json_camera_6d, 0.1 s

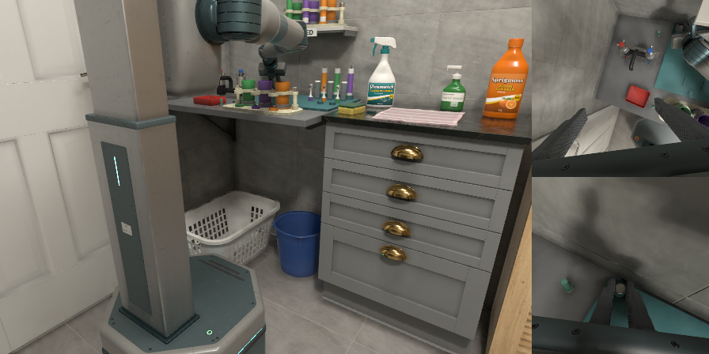R 57 -467 1783, 18 43 88, 97 8 -24, 21. L -231 -771 1396, -20 81 55, 96 28 -7, 128. Base. Camera 1093, -1 -94 -35
{"right": {"position": [0.057, -0.467, 1.783], "rotation": [0.175, -0.899, 0.402, 0.967, 0.081, -0.241], "gripper": 0.021}, "left": {"position": [-0.231, -0.771, 1.396], "rotation": [0.211, -0.517, 0.829, 0.957, 0.283, -0.067], "gripper": 0.128}, "base": [0.000, 0.000, 0.000]}

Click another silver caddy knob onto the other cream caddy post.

{"right": {"position": [0.047, -0.467, 1.763], "rotation": [0.121, -0.926, 0.358, 0.981, 0.056, -0.187], "gripper": 0.000}, "left": {"position": [-0.231, -0.771, 1.395], "rotation": [0.211, -0.518, 0.829, 0.957, 0.283, -0.067], "gripper": 0.128}, "base": [0.000, 0.000, 0.000]}
